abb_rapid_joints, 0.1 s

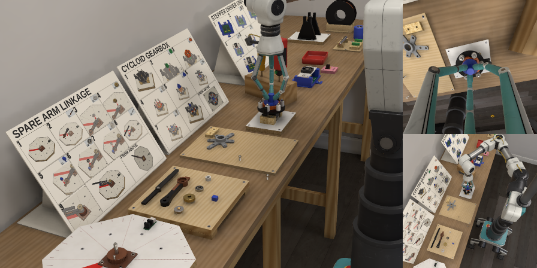R joints 86 58 -88 118 -95 89 11, 413 -187 90, 0 0 -100, -65 -76 0, 14, tips 0 -12 199, 12 7 199, -12 7 199. Torso joints 339. Camera -207 1316 770, 46 -77 -44, -87 -48 -6
MoveAbsJ [86.2,57.6,-87.8,118.3,-94.7,88.7,11.3], vmax, fine, tool0;
g_MoveTo 14.3;
Set_thumb [0.0,-12.3,198.8];
Set_index [12.3,7.5,199.1];
Set_middle [-12.0,7.1,199.2];
Set_torso [338.5];

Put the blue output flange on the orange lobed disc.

g_MoveTo 0.4;
Set_thumb [0.0,-9.3,197.8];
Set_index [8.3,4.5,197.1];
Set_middle [-7.0,5.1,197.2];
